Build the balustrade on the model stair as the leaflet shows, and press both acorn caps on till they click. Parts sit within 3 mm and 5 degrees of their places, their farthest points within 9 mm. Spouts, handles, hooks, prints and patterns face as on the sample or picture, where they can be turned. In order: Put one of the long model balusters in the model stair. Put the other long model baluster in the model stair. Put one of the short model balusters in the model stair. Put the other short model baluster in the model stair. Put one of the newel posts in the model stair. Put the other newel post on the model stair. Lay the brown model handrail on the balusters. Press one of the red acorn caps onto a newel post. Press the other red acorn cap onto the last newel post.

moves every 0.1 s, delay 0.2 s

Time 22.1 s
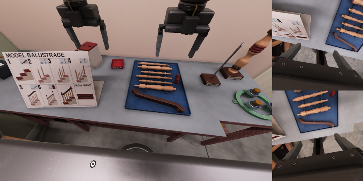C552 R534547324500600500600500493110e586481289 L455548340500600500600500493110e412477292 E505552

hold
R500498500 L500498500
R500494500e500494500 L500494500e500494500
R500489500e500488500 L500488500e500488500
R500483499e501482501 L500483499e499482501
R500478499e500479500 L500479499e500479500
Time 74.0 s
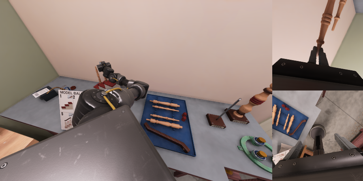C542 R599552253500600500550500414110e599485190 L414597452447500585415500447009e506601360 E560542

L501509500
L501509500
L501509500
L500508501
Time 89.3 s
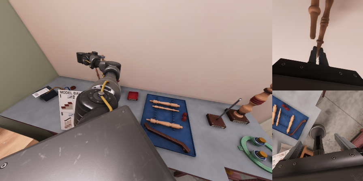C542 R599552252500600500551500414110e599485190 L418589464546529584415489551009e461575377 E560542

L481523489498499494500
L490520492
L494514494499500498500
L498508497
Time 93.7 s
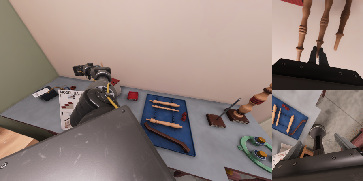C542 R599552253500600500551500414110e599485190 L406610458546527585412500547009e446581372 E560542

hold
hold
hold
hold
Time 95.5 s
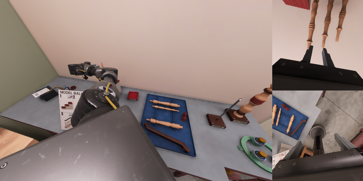C542 R599552253500600500550500414110e599485190 L408603445542533585412493546032e456583374 E560542

L554515481496503513500e557525487
L555516487496504512500
L556517491495505511500
L556517493495506510500
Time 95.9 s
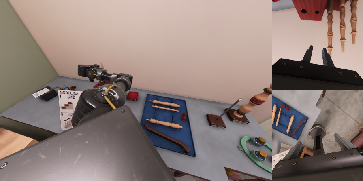C542 R599552253500600500550500414110e599485190 L430609435535547581416478549032e485596369 E560542

L556517493495507509500
L556517492496507509500
L555517490496507509500
L555517488495508509500
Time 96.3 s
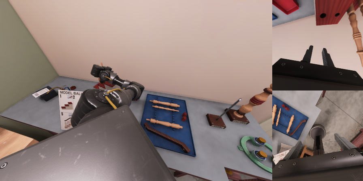C542 R599552252500600500551500414110e599485190 L454616432534557575424470558032e502607358 E560542

L555518486495508509500e521527464
L554519485495508509500
L553519484495509508500
L553519482495509508500
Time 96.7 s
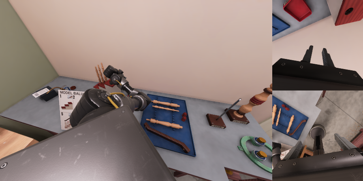C542 R599552253500600500551500414110e599485190 L476624427533567567435465568032e510619343 E560542

L553520482496509508500
L552520481496509508500
L552520481496510507500
L551520481496510507500
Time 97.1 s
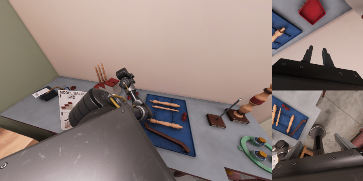C542 R599552253500600500551500414110e599485190 L498632419533575558449463577032e510630328 E560542

L551520481496510507500
L551521480496510507500e490511485
L551520480496510507500e492508490
L551520479496510507500
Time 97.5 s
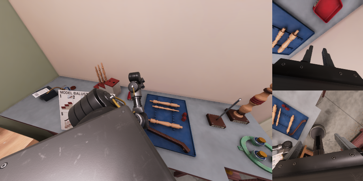C542 R599552253500600500551500414110e599485190 L519640412531582548464463586032e505637319 E560542

L550520479496510507500
L550520479496510507500
L549519480496509507500
L550519479496509508500
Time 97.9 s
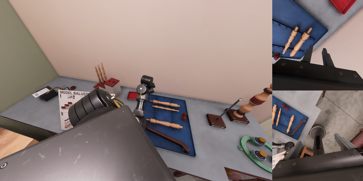C542 R599552253500600500550500414110e599485190 L540649403528587539480465592032e501639318 E560542

L549518479497509508500
L550518478497509508500
L549517479497508508500
L549517477497508508500
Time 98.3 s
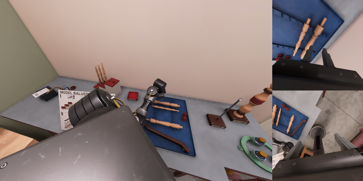C542 R599552253500600500551500414110e599485190 L558656395523592533494468595032e501637321 E560542

L548518476497509508500
L547518476498509508500
L545517477498508508500
L540516478499507507500
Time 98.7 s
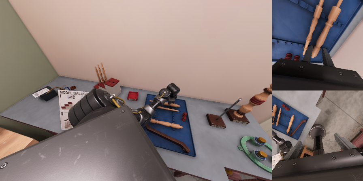C542 R599552253500600500551500414110e599485190 L580665384514596526510473596032e511630327 E560542

L533515481499506506500
L526514485500505505500
L516512491500504503500
L508511496
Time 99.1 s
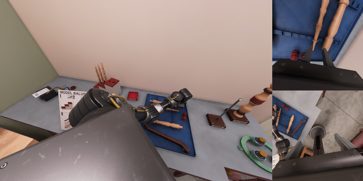C542 R599552253500600500551500414110e599485190 L594672376506597524521475595032e522623328 E560542

hold
L500502500
hold
hold
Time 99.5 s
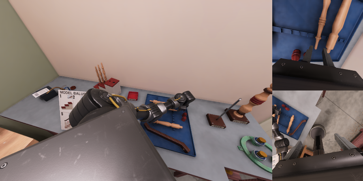C542 R599552253500600500551500414110e599485190 L597675375506597524523476594032e524621328 E560542

hold
L501507501
L502515502
L502520502
L502520503
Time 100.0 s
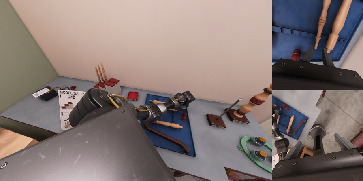C542 R599552253500600500550500414110e599485190 L597677375506597524523476594032e524621328 E560542

L501518503
L501515502
L500511501
L500506501500500500500
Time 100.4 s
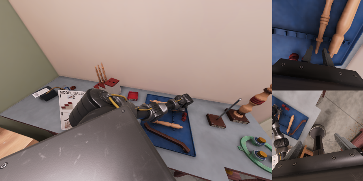C542 R599552253500600500550500414110e599485190 L598685376506597524523476594032e526619328 E560542

hold
L501500500
hold
L500500500500500500468
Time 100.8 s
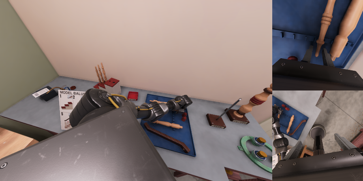C542 R599552253500600500550500414110e599485190 L598687376506597523523476594032e527618328 E560542

hold
hold
hold
hold
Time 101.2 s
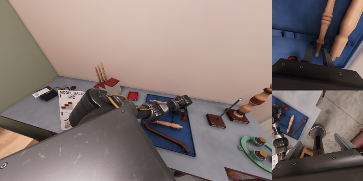C542 R599552253500600500550500414110e599485190 L598687376506597523523476594019e527618328 E560542

hold
L500496500
L500490500
L500480500
